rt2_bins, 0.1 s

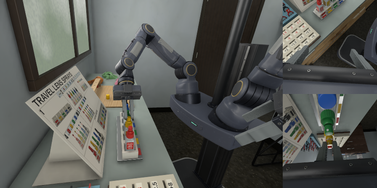R 525 62 132, 13 71 -69, -98 18 0, 14. L 337 352 234, 27 -52 -81, -89 -46 0, 110. Base. Camera 678 508 410, -38 -85 -37, -92 39 6

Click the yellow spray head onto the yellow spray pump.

0 128 128 126 128 128 128 193 128 128 128 128 128 128 0 128 128 128
